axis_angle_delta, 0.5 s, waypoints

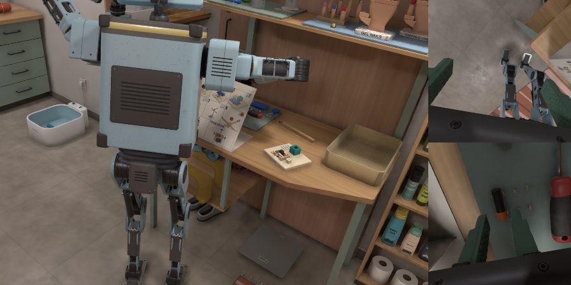R 400 -343 70, 1 0 -100, 86 -51 1, 27. L 379 261 358, 0 0 -100, 0 -100 0, 110. Base. Camera -1281 -305 900, 85 4 -53, 10 -99 8

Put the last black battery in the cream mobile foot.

right position: 0.0 0.0 -5.4; rotation: 0.10 -0.98 -0.18 0.1
left position: 0.0 0.0 0.0
base: 0.0 0.0 0.0
